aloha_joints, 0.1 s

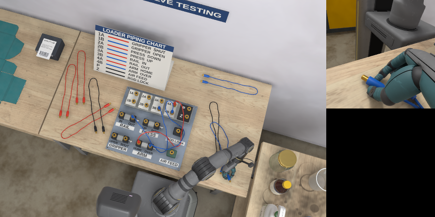R joints 33 45 -8 82 -11 98 -152, 277 -278 3, -45 -32 -84, -58 82 0, 3, tips 14 28 103, 14 51 104, 6 36 57. Torso joints 495. Base. Camera -39 16 1957, 28 7 -96, 29 -96 2
[0.578, 0.779, -0.142, 1.437, -0.193, 1.716, -2.654, 0.04, 0.014, 0.028, 0.103, 0.014, 0.051, 0.104, 0.006, 0.036, 0.057, 0.495, 0.000, 0.000, 0.000]

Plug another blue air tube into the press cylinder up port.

[0.579, 0.757, -0.144, 1.446, -0.191, 1.720, -2.653, 0.00, 0.013, 0.031, 0.102, 0.014, 0.049, 0.103, 0.005, 0.036, 0.055, 0.495, 0.000, 0.000, 0.000]
